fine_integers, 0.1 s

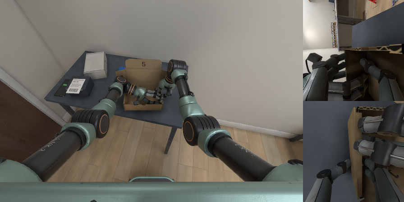R 606 -56 803, 0 27 -96, -2 96 27, 6, tips 0 -13 145, 12 10 146, -12 11 145. L 550 -40 830, -22 -91 -36, 10 34 -93, 32, tips 0 24 146, 12 -24 147, -12 -25 147. Base. Head 0 55. Camera 119 2 1445, 58 0 -82, 0 -100 0
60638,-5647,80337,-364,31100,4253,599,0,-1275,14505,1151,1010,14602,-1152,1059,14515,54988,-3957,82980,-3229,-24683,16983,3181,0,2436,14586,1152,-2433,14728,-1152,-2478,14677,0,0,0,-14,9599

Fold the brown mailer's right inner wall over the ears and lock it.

60720,-5749,80041,-364,31181,4287,0,0,-945,14422,1151,395,14354,-1152,637,14311,54799,-3860,80721,-2887,-25015,16427,1598,0,2336,14586,1152,1045,13320,-1151,1377,12880,3,22,7,-3,9601
